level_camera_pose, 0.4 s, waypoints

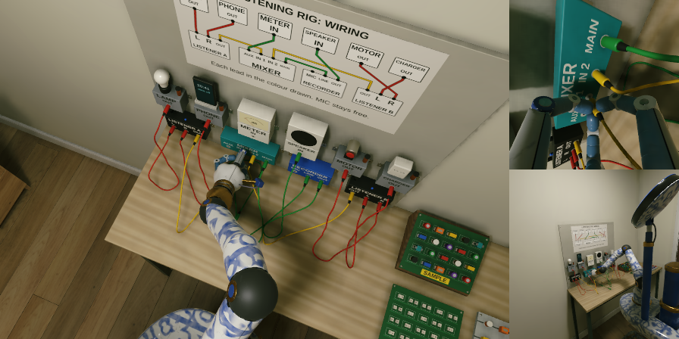R -34 1171 518, 23 50 84, -43 82 -37, 8, tips 0 -10 129, 11 5 130, -12 5 130. Base. Camera 1282, 1 93 38, 100 -1 0
R492793380523550584457582463008t500500500i500500500m500500500 B500500500

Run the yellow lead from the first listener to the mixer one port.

R492793381523549584457582463000t500501500i489497492m512498493
